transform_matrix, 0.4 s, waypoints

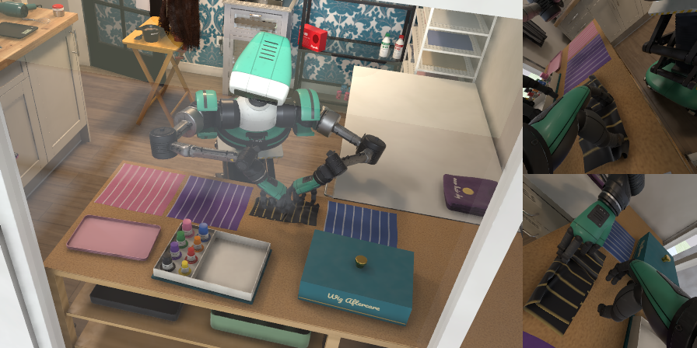R 575 -1 875, 1 0 -100, 29 96 1, 49, tips 15 15 124, 23 78 125, 6 79 126, -10 40 66, -22 39 60. L 485 121 816, 0 2 -100, 29 96 2, 69, tips 16 -7 125, 23 -90 126, 6 -92 125, -10 -40 63, -21 -40 57. Base. Camera 1880 -330 1993, -79 17 -59, 16 99 7
right matrix: -0.956 0.295 0.005 0.575 0.295 0.956 0.004 -0.001 -0.004 0.005 -1.000 0.875; gripper: 0.049; thumb: 0.015 0.015 0.124; index: 0.023 0.078 0.125; middle: 0.006 0.079 0.126; ring: -0.010 0.040 0.066; little: -0.022 0.039 0.060
left matrix: -0.957 0.291 -0.002 0.485 0.290 0.957 0.024 0.121 0.009 0.023 -1.000 0.816; gripper: 0.069; thumb: 0.016 -0.007 0.125; index: 0.023 -0.090 0.126; middle: 0.006 -0.092 0.125; ring: -0.010 -0.040 0.063; little: -0.021 -0.040 0.057
base: 0.000 0.000 0.000

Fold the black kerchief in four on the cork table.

right matrix: -0.956 0.295 0.005 0.574 0.295 0.956 0.004 -0.001 -0.004 0.005 -1.000 0.875; index: 0.023 0.078 0.126; little: -0.021 0.039 0.059
left matrix: -0.957 0.290 -0.002 0.486 0.290 0.957 0.026 0.126 0.010 0.024 -1.000 0.816; thumb: 0.015 -0.006 0.125; index: 0.024 -0.090 0.126; middle: 0.006 -0.090 0.125; ring: -0.010 -0.041 0.061; little: -0.021 -0.041 0.054
base: 0.000 0.000 -0.001
